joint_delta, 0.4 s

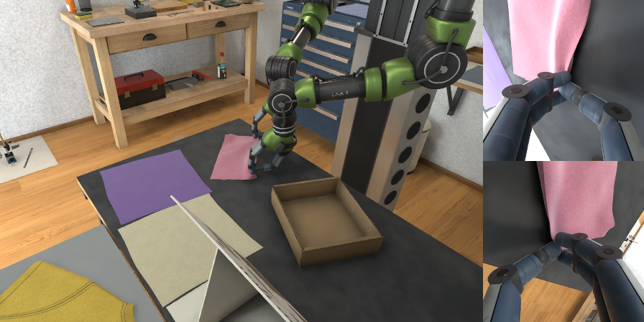R joints -30 -31 102 6 -74 63, 263 -183 27, 45 -32 -84, 68 -48 55, 0, tips 0 -11 145, 12 -1 146, -12 -1 146. L joints -40 -7 84 1 -84 5, 376 -19 27, 45 -31 -84, -69 48 -55, 0, tips 0 4 143, 12 -1 146, -12 -1 146. Torso joints 820. Base. Camera 826 645 617, -43 -70 -58, -86 51 1

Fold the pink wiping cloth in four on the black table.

R504502495511496492501t500516493i500489494m500490494 L501501495501493500501t500488493i500510495m500510495 B500500500
